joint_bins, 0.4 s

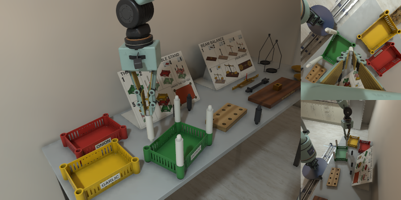R joints -16 26 120 -2 35 69, 631 164 242, 0 -2 -100, 78 62 -1, 14. Torso joints 149. Base. Camera 21 591 683, 71 -51 -48, -62 -78 -9

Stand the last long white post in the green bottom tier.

123 131 127 128 126 134 0 128 128 128 128
